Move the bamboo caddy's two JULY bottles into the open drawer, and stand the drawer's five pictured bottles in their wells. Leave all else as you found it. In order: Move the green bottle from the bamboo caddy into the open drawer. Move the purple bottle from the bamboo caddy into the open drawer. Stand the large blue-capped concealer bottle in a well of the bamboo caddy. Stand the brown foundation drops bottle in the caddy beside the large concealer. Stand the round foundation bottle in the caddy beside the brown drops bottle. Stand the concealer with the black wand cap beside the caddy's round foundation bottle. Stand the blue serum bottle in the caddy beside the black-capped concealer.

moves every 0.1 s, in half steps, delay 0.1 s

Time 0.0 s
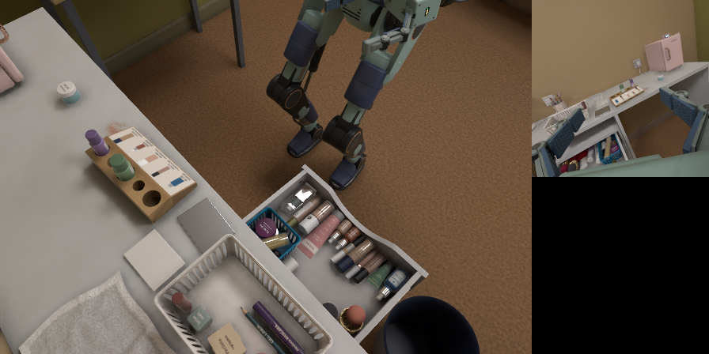C560 R533622404409508460461508592138e604529428

hold
B500501499
B499504498
B498507495
B497511493
B497515490
B496519488
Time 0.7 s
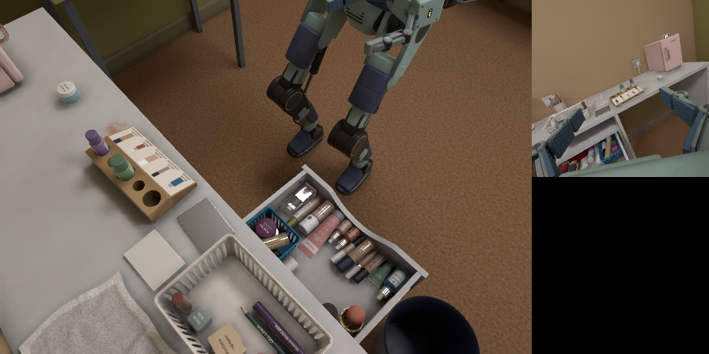C560 R534622403408508461462508592138e605529426

B495522486
B494525484
B494527482
B494530481
B493532479
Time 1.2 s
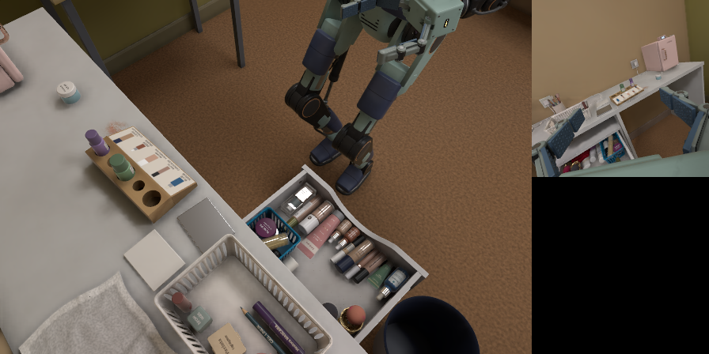C560 R540622397406508466467508594138e613529416

B492534478
B492536477
B492538476
B492538475
B492538475
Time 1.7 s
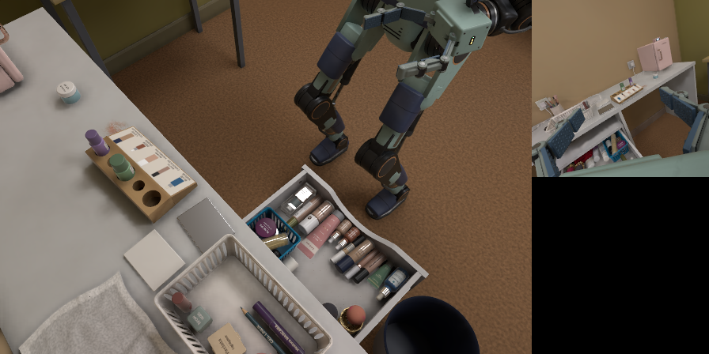C560 R549622388404508475475508597138e623529400

B492538475
B492538476
B492538476
B492537476
B492535477
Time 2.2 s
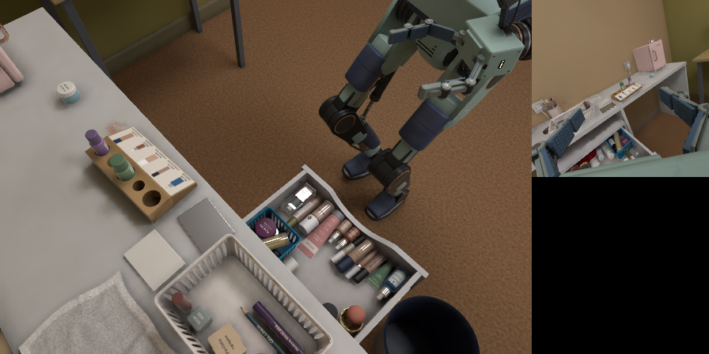C560 R558622377402508484484508598138e632529382

B493534478
B493532479
B494529481
B494526483
B495524485
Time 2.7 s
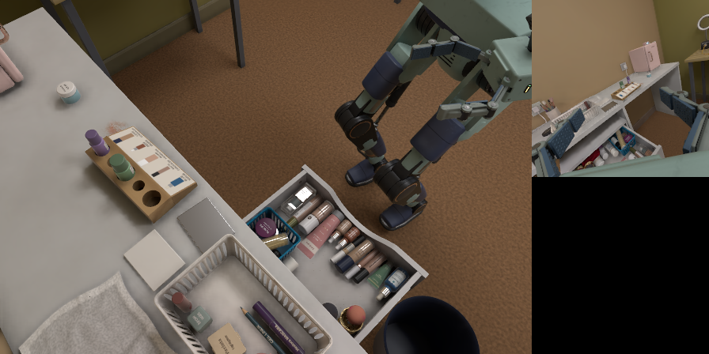C560 R564622366401508493493508599138e639529363

B495521487
B496518489
B497514491
B498510493
B498507495
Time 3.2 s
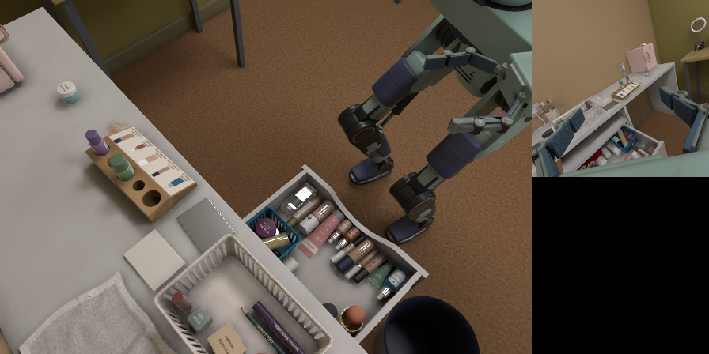C560 R568622360400508497497508600138e642529356

hold
hold
hold
hold
hold
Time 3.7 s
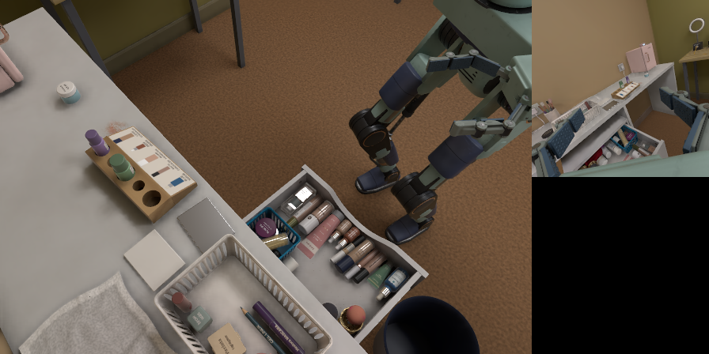C560 R568622359400508498498508600138e642529354

hold
R500498500e498498506
Re494496513
Re492498519
Re489498524
Re487498527
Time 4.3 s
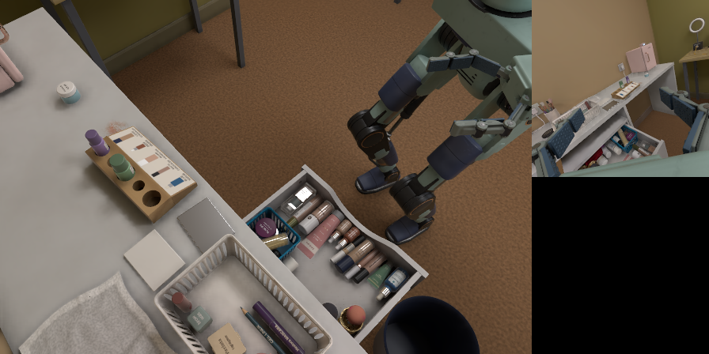C560 R568621359400508498498508600138e641528357

Re488500530
R500500500e488502530
Re490502527
Re491504521
R500502500e494504513
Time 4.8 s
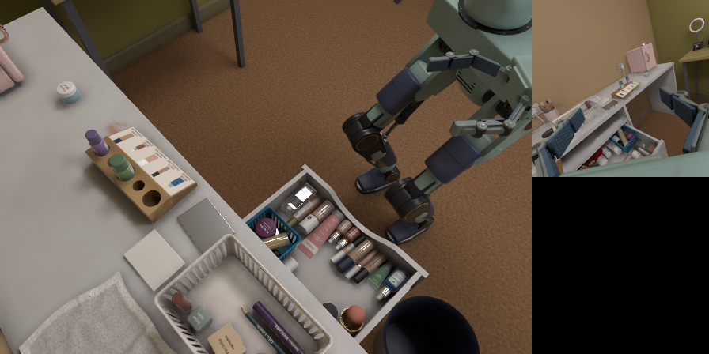C560 R568621359400508498498508600138e638528365

Re498504506
hold
hold
hold
R498504499
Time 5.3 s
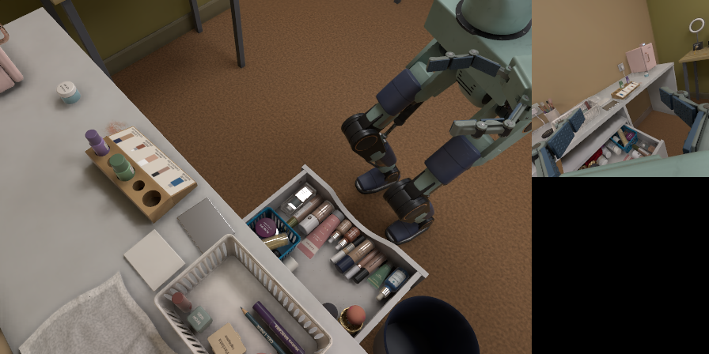C560 R568621359400508498498508600138e637528367

R491510499498502496500
R479522496497506491500
R466536494495510485500e483500494
R455546492496512481500e482502491
R444554490494514477500e473500490
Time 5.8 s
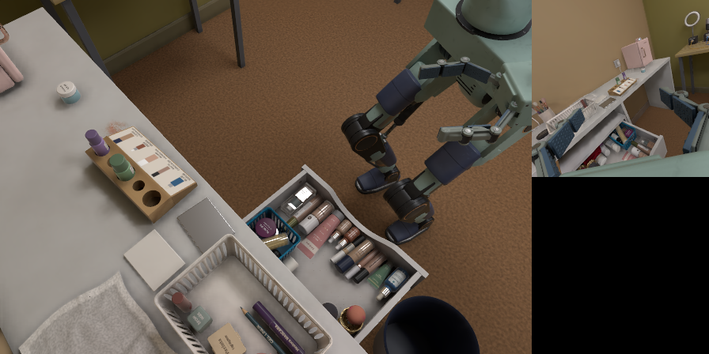C560 R564626358401514502503510599138e635529365

R431562486490516472500e464500489
R420562484486516470500e459500490
R408560483485514469500e454498489
R398554484483512467500e449498491
R392544489481510466500e447498494
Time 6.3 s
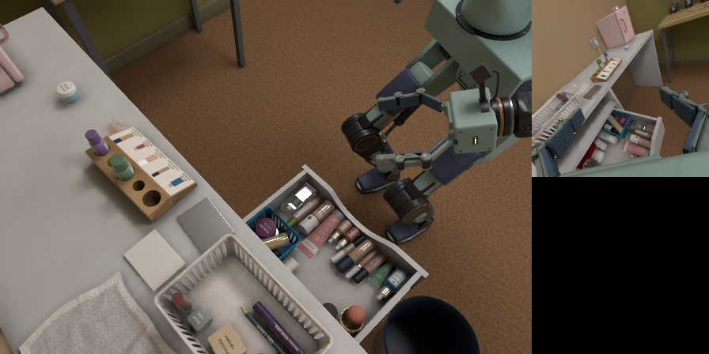C560 R543642354409538514521516596138e625531361

R385534497480510468500e445498497
R381520506481508471500e443500499
R382506516483504475500e444498502
R388494529484502477500e446498506
R396484539484502480500e450500508
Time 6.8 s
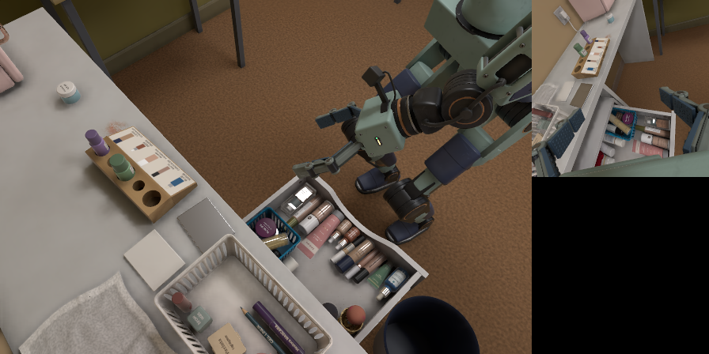C560 R512650354424563513535524591138e610531359

R407476547488500482500e454498508
R421470551490500486500e458498509
R434468553493500488500e462498511
R448470550495500490500e466496511
R462474544495500492500e473496511
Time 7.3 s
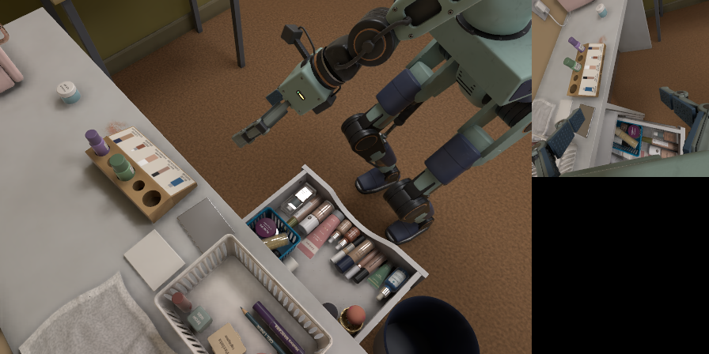C560 R486643369436576506540527588138e596531361

R474480536496500495500
R484486525498500496500
R492492512
hold
hold
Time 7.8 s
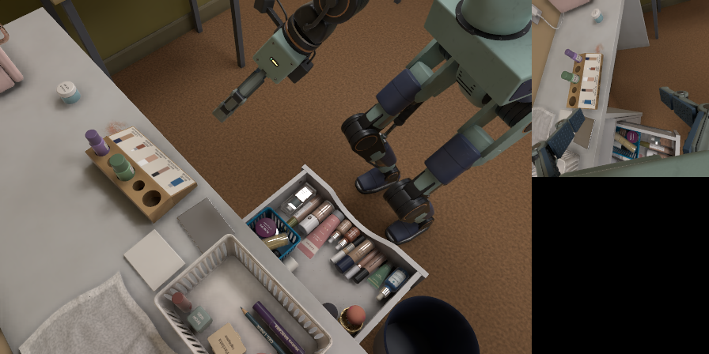C560 R481639376439579504541527587138e593531363

hold
R486504493502492504460
R470506488505484508460e459480538
R463504488505480508460e464494519
R467502485505480508460e483522482
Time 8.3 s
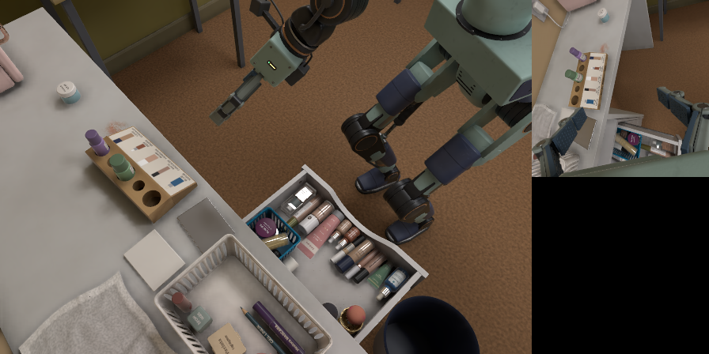C560 R478640375437577502535527590127e589529367

R465502484506478509460e494542458
R455502480507474512460e491560444
R448502478507470514460
R444504476507468514472
R444506476509468515500
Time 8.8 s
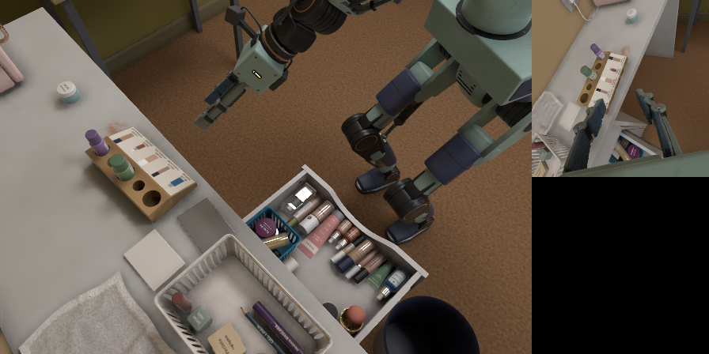C560 R466641370431572491512523597056e584540357

R445506478509470515500
R446506477508468513500
R446506477508468513500
R445506478507468514500
R446506477507468514500
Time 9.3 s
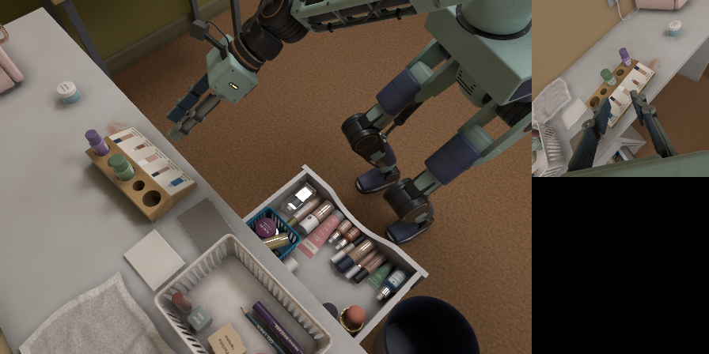C560 R451643363427564475480515597042e574557351

R447508479507470514500
R448508478507470514500
R449506479508470513500
R456504483505474510500e456540519
R470504488503482507500
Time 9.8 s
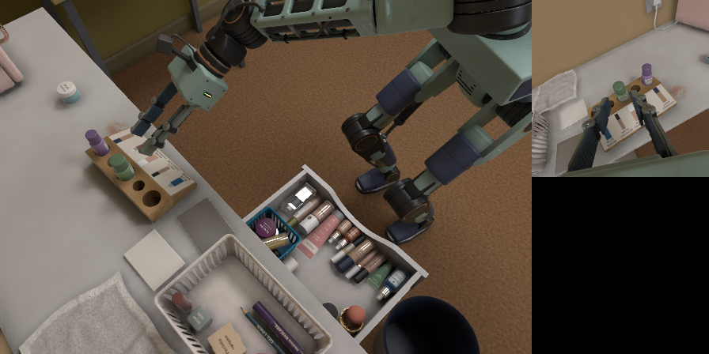C560 R437645357429558459451503587042e560569354

R486502493502490504500
hold
hold
R500500500
R498502499
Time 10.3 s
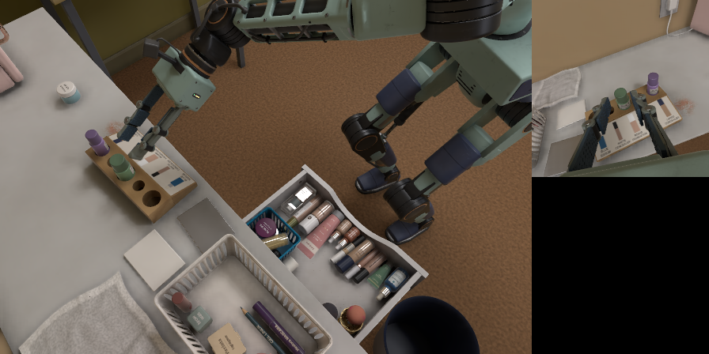C560 R433645355432556453444500583042e556573356

R490508493
R482516488
R473524483
R469526482
R473522483
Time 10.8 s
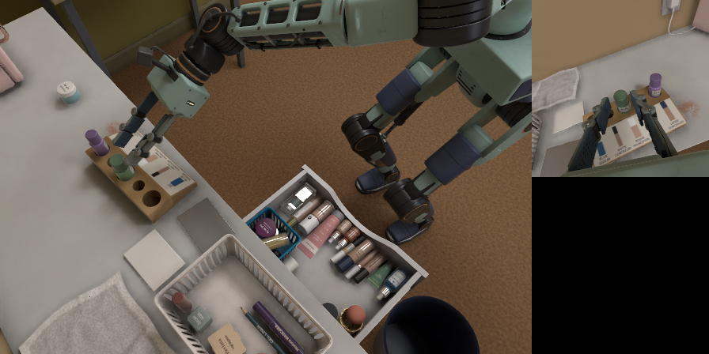C560 R429648353432556453444500583042e554577357

R480516487
R489508491
hold
hold
hold
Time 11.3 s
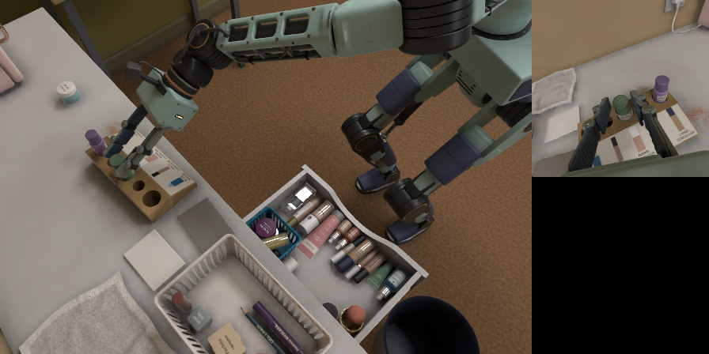C560 R424652350431556453444500583042e551580359

hold
R500500500500500500480
hold
hold
hold
hold
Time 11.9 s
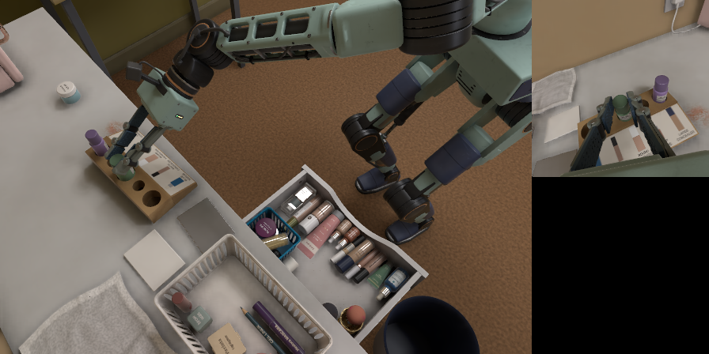C560 R424652350431556453444500583028e551580359

hold
hold
R500500500500500500493
R500500500500500500504
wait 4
R500482500
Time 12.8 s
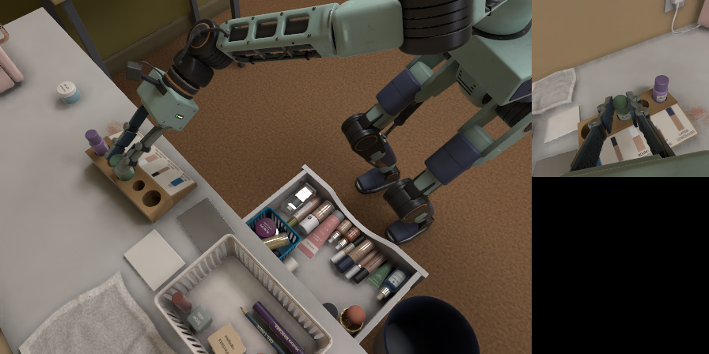C560 R424652350431556453444500583027e551580359

R500462500
R502446501
R509444504
R536454519e531462485
R566472531500502500500e546464473
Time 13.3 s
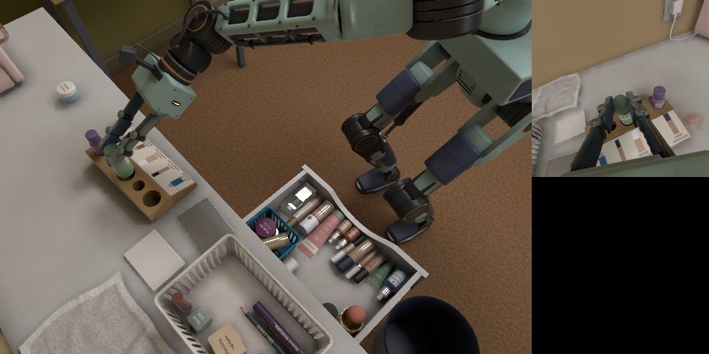C560 R425642350431556453444500583027e553574359

R588486519499508502500
R599494498500512500500
R607500486501514498500
R608502485501516498500
R605502485500516500500
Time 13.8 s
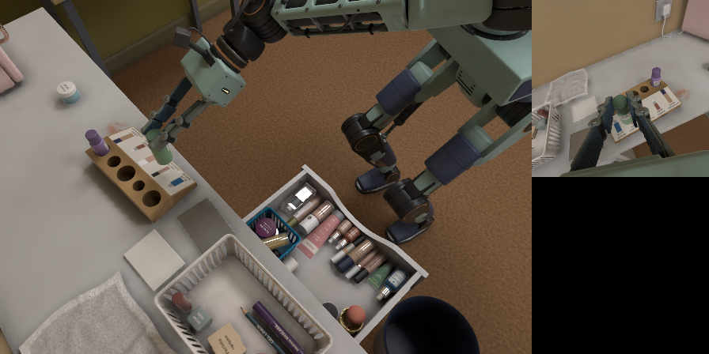C560 R449638353428555459451500587027e573563349

R606502483500516500500e615484467
R605506482501514498500
R604512480500510500500
R600524472
R592538465500498500500
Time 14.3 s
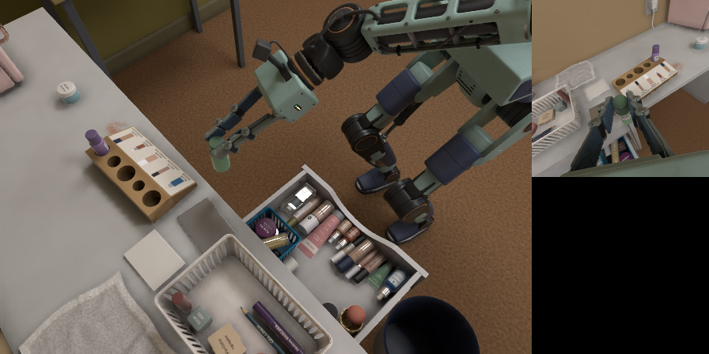C560 R477639349423555469462500593027e603559341

R582554455501490498500
R571564451501482498500
R558572447500476500500
R552578446500472500500
R549578446500470500500
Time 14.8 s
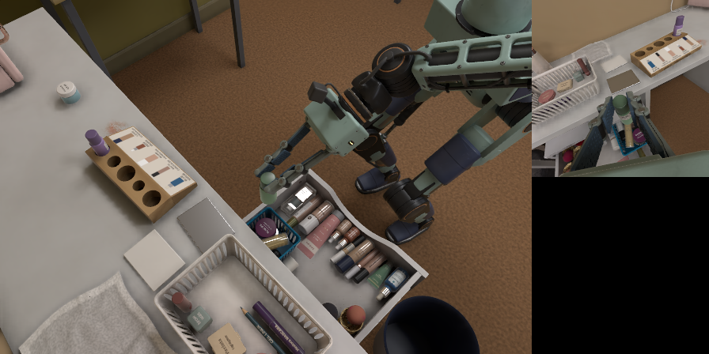C560 R499654337427555460452500588027e621572336

R548578445500470500500
R548580445500470500500
R548578445501470498500
R546572451501472498500
R540564457500476500500
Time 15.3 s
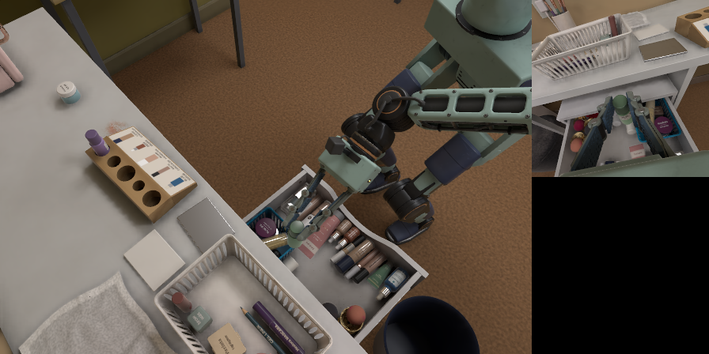C560 R513677321442556440428500570027e624595333

R528546468500484500500
R518528480500490500500
R510514492500494500500
hold
R500500500
